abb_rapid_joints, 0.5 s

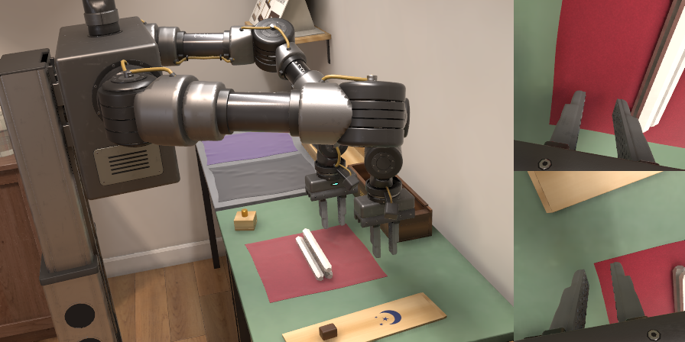R joints 89 33 -110 98 -70 -4 68, 513 -255 80, 0 -1 -100, -100 6 0, 24. L joints 89 -13 -117 76 -64 5 87, 477 -62 58, 0 0 -100, -100 5 0, 30. Torso joints 780. Base. Camera 41 -1227 749, 20 89 -40, 96 -27 -10
T_ROB_R: MoveAbsJ [88.9,33.0,-109.9,98.4,-70.1,-3.9,68.4], vmax, fine, tool0;
T_ROB_R: g_MoveTo 24.2;
T_ROB_L: MoveAbsJ [88.6,-13.3,-116.8,75.6,-64.1,5.1,87.3], vmax, fine, tool0;
T_ROB_L: g_MoveTo 29.8;
Set_torso [780.4];
Set_base [0.0,0.0,0.0];

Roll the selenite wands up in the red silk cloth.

T_ROB_R: MoveAbsJ [85.7,28.1,-109.8,94.1,-68.7,-5.3,69.0], vmax, fine, tool0;
T_ROB_L: MoveAbsJ [88.8,-9.0,-119.2,69.2,-62.3,8.8,77.6], vmax, fine, tool0;
